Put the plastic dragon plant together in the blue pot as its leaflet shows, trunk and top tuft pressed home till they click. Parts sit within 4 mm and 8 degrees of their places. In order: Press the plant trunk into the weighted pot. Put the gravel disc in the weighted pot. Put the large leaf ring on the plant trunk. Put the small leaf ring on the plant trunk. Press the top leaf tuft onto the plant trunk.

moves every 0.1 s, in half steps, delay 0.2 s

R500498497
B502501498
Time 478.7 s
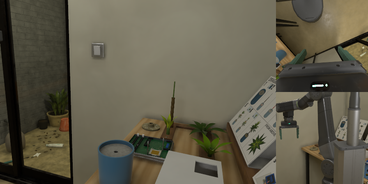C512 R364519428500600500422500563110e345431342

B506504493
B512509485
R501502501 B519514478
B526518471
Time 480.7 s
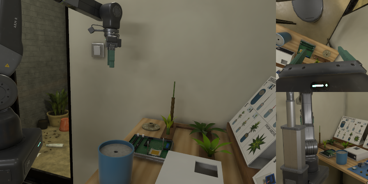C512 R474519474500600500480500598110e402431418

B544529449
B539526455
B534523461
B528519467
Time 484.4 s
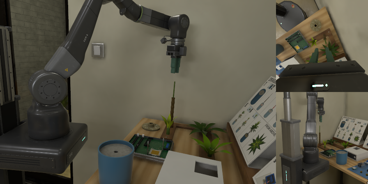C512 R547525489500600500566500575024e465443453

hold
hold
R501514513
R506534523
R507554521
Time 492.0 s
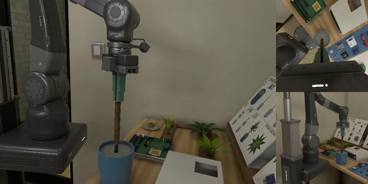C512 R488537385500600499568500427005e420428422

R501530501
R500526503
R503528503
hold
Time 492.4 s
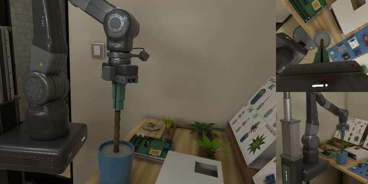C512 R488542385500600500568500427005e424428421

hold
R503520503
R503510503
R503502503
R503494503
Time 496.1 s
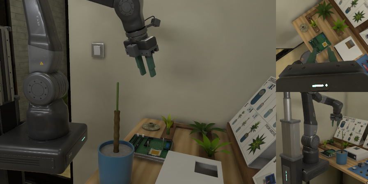C512 R512522422533589532568500427041e411428423

R507556586527500470500
R504558583525502475507
R501564581518502482500
R500568579510500487500
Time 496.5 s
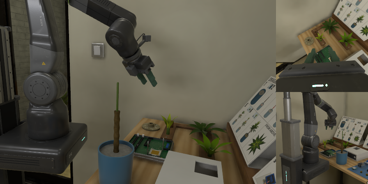C512 R514533441551572547568500427052e414428422

R499570581506500494500
R499572581503500497500
R503572582
R507570583
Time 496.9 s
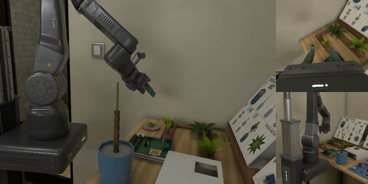C512 R514548459556564552568500427052e430428424

R513566583
R516564583
R520562582
R523560576
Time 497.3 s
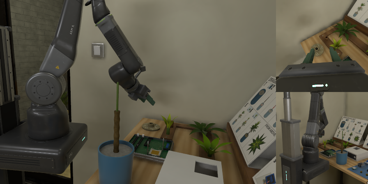C512 R517562477557564552568499426052e454434431

R521558564
R518558549
R513554530
R504548513
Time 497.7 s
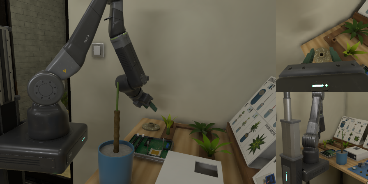C512 R522575493556564552568500427052e474445443

R500536503
R497526500
hold
R499502499
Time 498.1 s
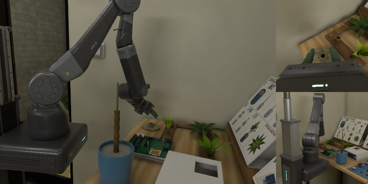C512 R524584496556564552568500427052e485454449

hold
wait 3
R496498499
R494498497
hold
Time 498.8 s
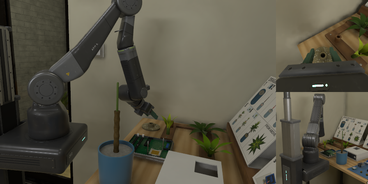C512 R524585496556564552568500427052e487456449

hold
hold
R499516499
R499534496
R499540496
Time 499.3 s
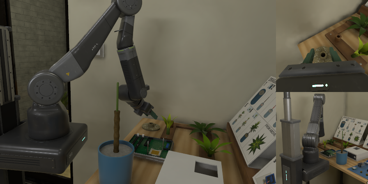C512 R523586496556564552568500427052e487456449

R497538497
R496530499
R499522499
R499512499
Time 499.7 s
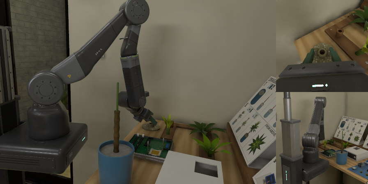C512 R523594496556564552568500427052e494463451

hold
hold
R496498499500500500460
R497498497500500500460
R499498499500500500460
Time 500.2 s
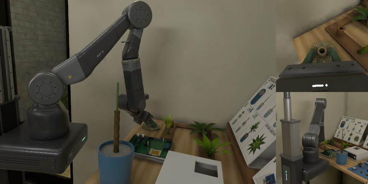C512 R523597496556564552568500427052e497467452

hold
R499498499500500500465
hold
hold
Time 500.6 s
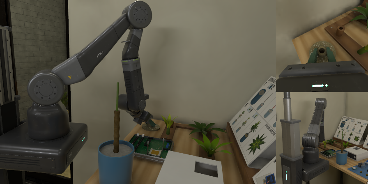C512 R523597496556564552568500427031e497467452

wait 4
R497474500
R494448497
R482424490
R472412480
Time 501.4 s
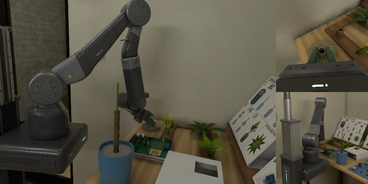C512 R523593496556564552568500427030e495465452

R467410462
R470414445
R475418432
R479422428
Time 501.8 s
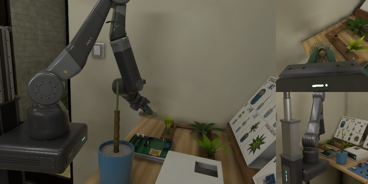C512 R517575490556564552568500427030e478448444

R484428422
R487430419
R492432418
R494434415
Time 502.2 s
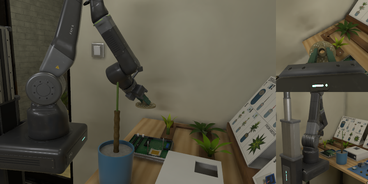C512 R513559474556564552568500427030e454434431

R496436414
R496436414
R494438412
R496440411
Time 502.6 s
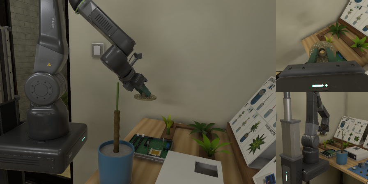C512 R511544456556564552568500427030e429428424

R494442409
R492444409
R490446411
R489448409
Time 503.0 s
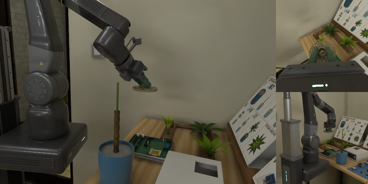C512 R510531436556564552568500427030e413428423

R482448408
R476450408
R472454409
R466458409
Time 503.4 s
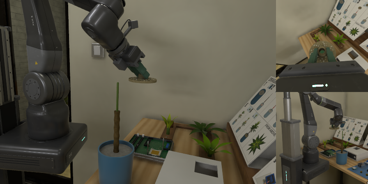C512 R506520417557564552568500426030e408428427

R459462414
R455468418
R453478428
R456488439
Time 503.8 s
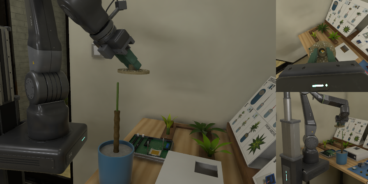C512 R498511398557564552568499426030e410428430

R463504455
R472516469
R484522484
R496520496
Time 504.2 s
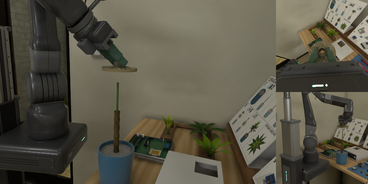C512 R488510386557564552568500426030e415428428

R500512500
hold
hold
hold
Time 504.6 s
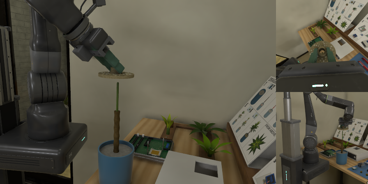C512 R487513384556564552568500427030e417428426

hold
hold
R503500503
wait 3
R504516507
R508536511
R506554508
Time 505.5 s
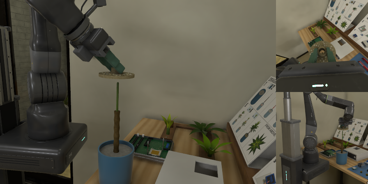C512 R487514384556564552568500427030e417428426

R503566503
R500574500
R500574500
R500560500
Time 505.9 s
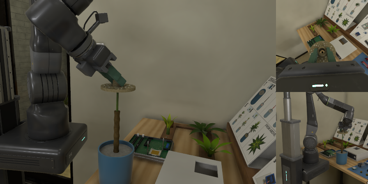C512 R489525386556564552568500427030e421428420

R500544500
R499534501
R499532501
R499542501
